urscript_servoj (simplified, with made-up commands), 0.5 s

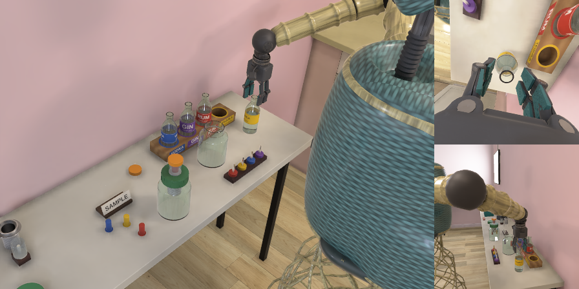R joints 115 75 45 121 84 69 -34, 568 -432 163, 1 0 -100, 98 -20 1, 54. Torso joints 801. Base. Camera -40 1032 1197, 35 -69 -63, -85 -51 8
servoj([2.0052, 1.3176, 0.7838, 2.1191, 1.4607, 1.1998, -0.5869])
rq_move(132)
set_torso([0.801])
set_base([0.000, 0.000, 0.0000])

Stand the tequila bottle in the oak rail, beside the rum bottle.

servoj([1.9957, 1.3134, 0.7819, 2.1156, 1.4540, 1.1935, -0.5843])
rq_move(255)
set_base([0.000, 0.000, -0.0001])
